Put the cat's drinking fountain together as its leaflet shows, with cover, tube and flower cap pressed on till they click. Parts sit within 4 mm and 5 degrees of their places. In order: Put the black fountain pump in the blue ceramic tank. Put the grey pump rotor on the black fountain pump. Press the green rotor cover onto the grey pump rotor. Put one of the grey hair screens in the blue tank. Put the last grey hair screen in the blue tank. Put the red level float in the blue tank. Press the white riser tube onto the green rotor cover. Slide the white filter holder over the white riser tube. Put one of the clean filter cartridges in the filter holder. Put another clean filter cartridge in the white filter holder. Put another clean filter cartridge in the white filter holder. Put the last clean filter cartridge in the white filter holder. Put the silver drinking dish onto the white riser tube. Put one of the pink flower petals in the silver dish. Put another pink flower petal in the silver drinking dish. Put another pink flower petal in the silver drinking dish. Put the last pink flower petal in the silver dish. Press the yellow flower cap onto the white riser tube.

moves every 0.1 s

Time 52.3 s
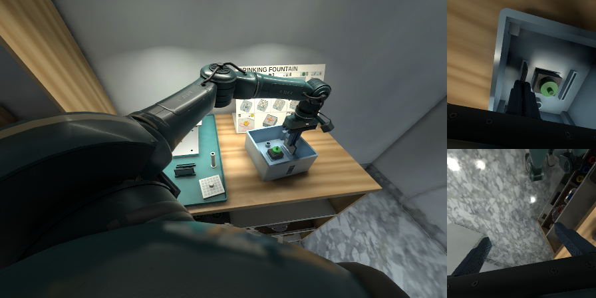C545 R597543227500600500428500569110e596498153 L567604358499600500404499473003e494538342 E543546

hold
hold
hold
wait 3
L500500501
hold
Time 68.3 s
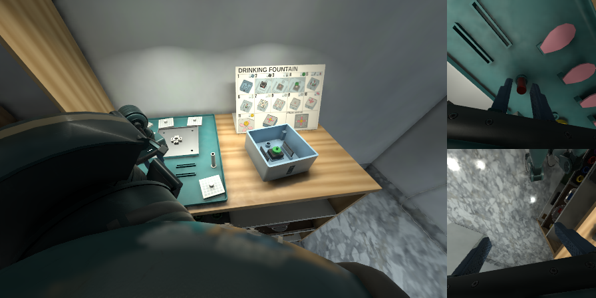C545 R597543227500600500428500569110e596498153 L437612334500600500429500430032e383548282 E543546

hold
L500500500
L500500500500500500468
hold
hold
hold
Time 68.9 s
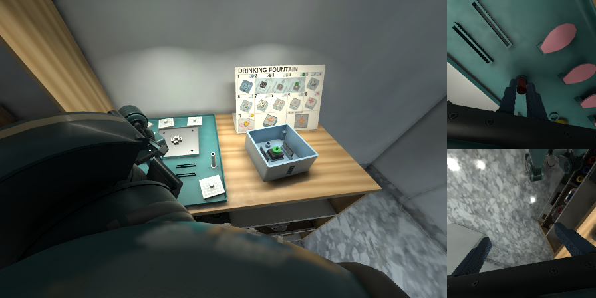C545 R597543227500600500428500569110e596499153 L437612335500600500429500430016e383548282 E543546

hold
hold
L500498500
L500488500
L503477501
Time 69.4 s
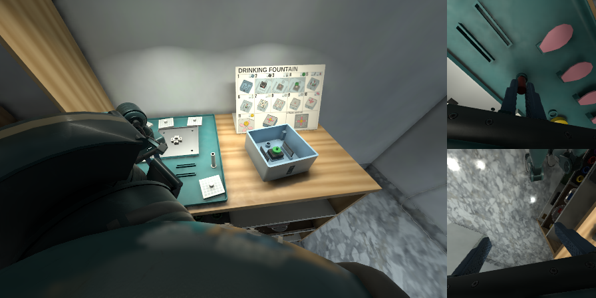C545 R597543227500600500428500569110e596499153 L437608335500600500429500429015e383548282 E543546

L517473505500501500500e503500519
L533476510500502500500e508499540
L544482514500503500500e513495554
L548487516500503500500e520492560
L549490516500503500500e526490560
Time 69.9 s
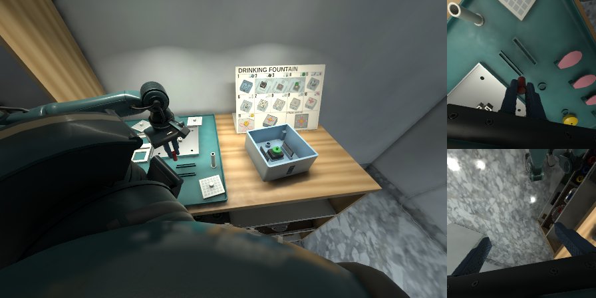C545 R597543227500600500428500569110e596499153 L457598341499600500426499433015e389546303 E543546

L550491516500503499500
L550492516500504499500
L549491516500504499500
L550491516500503500500
L550491516500503500500
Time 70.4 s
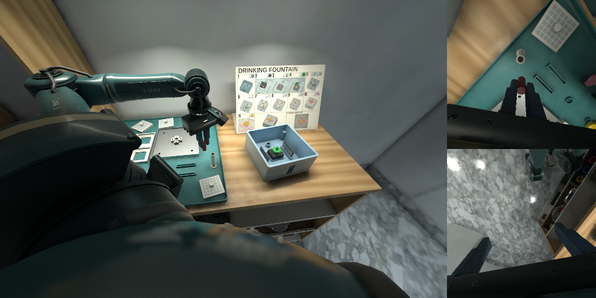C545 R597543227500600500428500569110e596499153 L483593349499600500422499437015e408537330 E543546

L550492516501503499500
L549491516501503499500
L549491516500504500500e546485524
L549491516500504500500e548485520
L550491516501503499500e549487516
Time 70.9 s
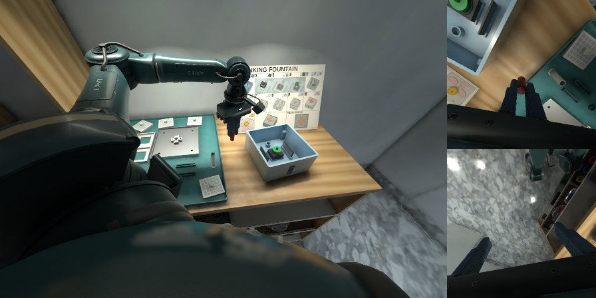C545 R597543227500600500428500569110e596498153 L510588357499600500418499442015e433529345 E543546

L550492516501503499500
L550496516500504500500
L549502516500504500500
L548511516501503499500
L545519515501503499500
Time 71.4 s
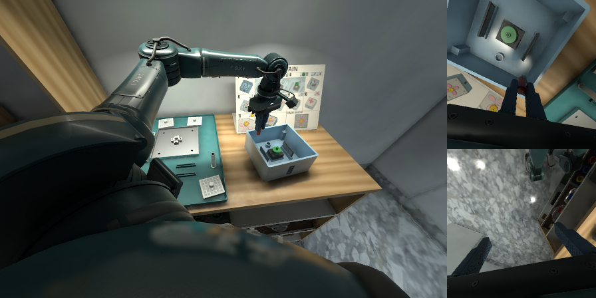C545 R597543227500600500428500569110e596498153 L536590366499600500415499447015e460528350 E543546

L541527514501503500500
L535532512501503500500
L523532508
L510526504
L501516502
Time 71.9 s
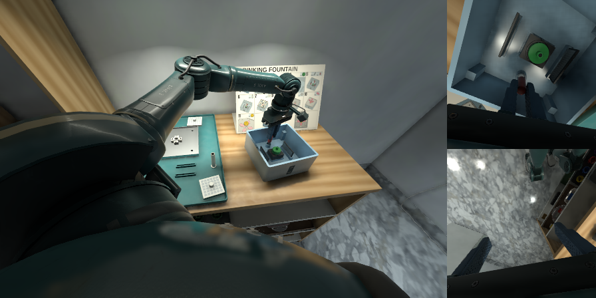C545 R597543227500600500428500569110e596499153 L549604369499600501413499450015e478535348 E543546

hold
hold
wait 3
L500501500
L500502501500500499500
L500504501
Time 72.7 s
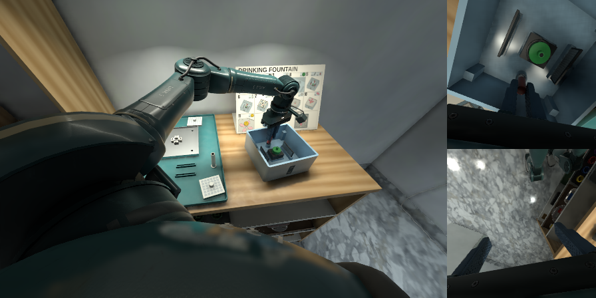C545 R597543227500600500428500569110e596499153 L549605370500600501413500450015e478536348 E543546

L500505500500500499500
L500505500
L500505500
L500505500
L500505500
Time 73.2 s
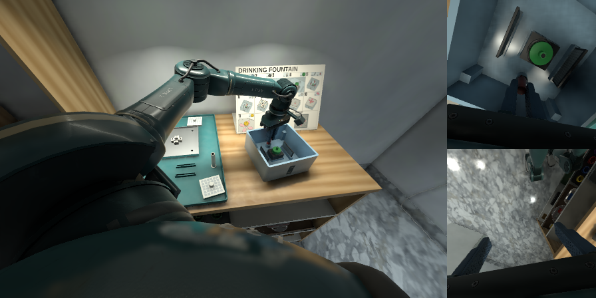C545 R597543227500600500428500569110e596499153 L549608370501600501413501450015e478538348 E543546

L500505500
L500505500
L500505500
L500505500
L500504500
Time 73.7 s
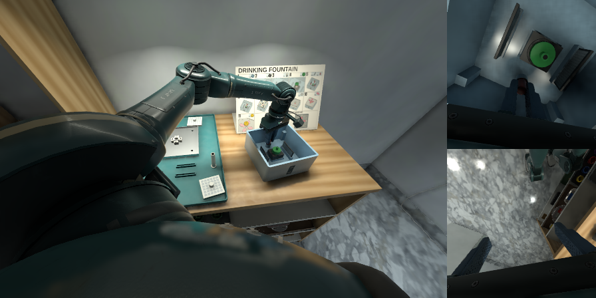C545 R597543227500600500428500569110e596499153 L549611370501600501413501450015e478539348 E543546

L500502500
hold
hold
L500501500500500500517
hold
hold
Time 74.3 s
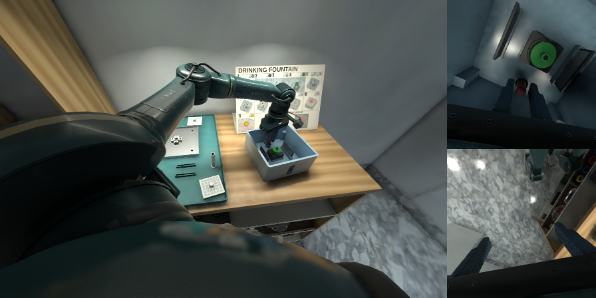C545 R597543227500600500428500569110e596499153 L549611370501600501413501450031e478539348 E543546

hold
hold
hold
L500492500
Re500500500 L500479500e498487500
L498465499e494480501
